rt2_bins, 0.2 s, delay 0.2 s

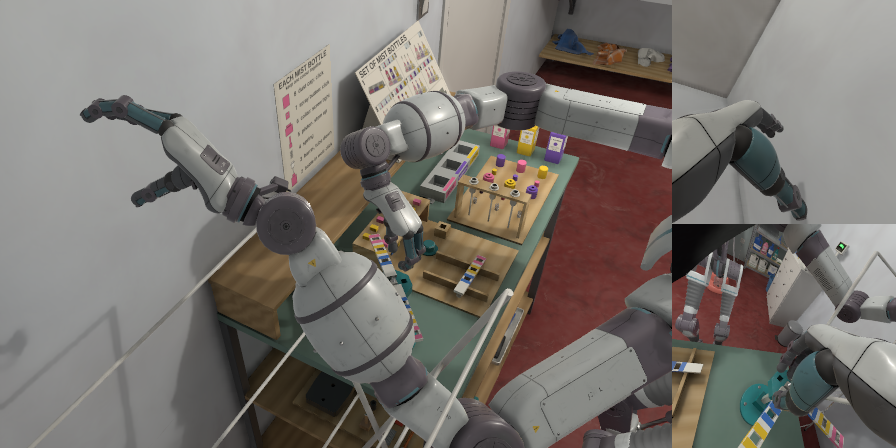R 639 219 249, 1 0 -100, -89 46 -1, 33, tips 21 31 153, 34 84 155, 9 85 155. L 865 666 702, 91 37 -18, -20 0 -98, 119, tips 21 14 152, 30 -130 154, 6 -130 154. Camera 232 1080 1158, 42 -63 -65, -85 -53 -4

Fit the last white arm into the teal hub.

0 111 96 107 129 129 142 185 128 128 128 128 128 128 128 128 128 128 128 128 128 128 128 0 128 128 128 128 128 128 128 128 128
